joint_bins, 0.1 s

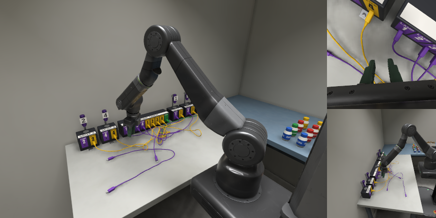R joints -24 53 79 3 38 -15, 622 189 72, 15 11 -98, 60 -80 1, 27. Torso joints 495. Base. Camera -173 452 585, 78 -48 -40, -53 -85 -2

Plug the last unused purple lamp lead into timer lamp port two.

124 128 128 134 128 105 62 128 128 128 128
